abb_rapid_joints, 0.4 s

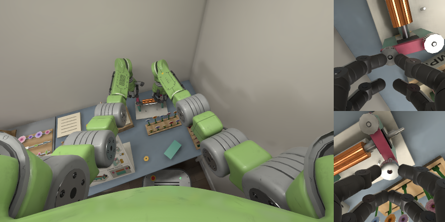R joints -24 37 26 20 152 102 -81, 582 41 143, -6 3 -100, -30 -96 -2, 18, tips 18 -16 146, 18 18 146, -18 4 145, -18 -7 145. L joints 3 36 10 42 147 106 135, 633 223 127, 1 0 -100, -99 16 -1, 8, tips 19 13 146, 18 -11 145, -18 -12 146, -18 13 146. Torso joints 848. Base. Head 0 62. Camera 98 2 895, 47 0 -88, 0 -100 0
T_ROB_R: MoveAbsJ [-24.0,36.8,25.6,19.8,151.6,101.8,-80.9], vmax, fine, tool0;
T_ROB_R: g_MoveTo 18.2;
T_ROB_R: Set_thumb [18.3,-16.2,146.1];
T_ROB_R: Set_index [18.4,18.0,146.1];
T_ROB_R: Set_middle [-18.4,3.7,145.1];
T_ROB_R: Set_ring [-18.4,-7.3,145.1];
T_ROB_L: MoveAbsJ [2.7,36.0,10.1,41.8,146.8,105.6,134.6], vmax, fine, tool0;
T_ROB_L: g_MoveTo 8.1;
T_ROB_L: Set_thumb [18.5,13.2,146.4];
T_ROB_L: Set_index [18.4,-10.9,145.3];
T_ROB_L: Set_middle [-18.4,-12.3,146.3];
T_ROB_L: Set_ring [-18.4,12.7,146.4];
Set_torso [847.6];
Set_base [0.0,0.0,0.0];
Set_head [0.0,62.0];

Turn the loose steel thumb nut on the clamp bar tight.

T_ROB_R: MoveAbsJ [-24.0,36.8,25.7,19.8,151.6,101.8,-80.9], vmax, fine, tool0;
T_ROB_R: g_MoveTo 3.6;
T_ROB_R: Set_thumb [18.3,-7.0,143.0];
T_ROB_R: Set_index [20.4,4.0,141.1];
T_ROB_R: Set_middle [-18.4,-9.3,138.9];
T_ROB_R: Set_ring [-18.4,5.2,139.1];
T_ROB_L: MoveAbsJ [1.6,40.2,9.6,34.1,149.0,100.6,82.9], vmax, fine, tool0;
T_ROB_L: g_MoveTo 12.2;
T_ROB_L: Set_index [18.4,-15.0,147.2];
T_ROB_L: Set_middle [-18.4,-12.6,146.4];
T_ROB_L: Set_ring [-18.4,12.6,146.5];
Set_base [0.0,-0.1,0.0];
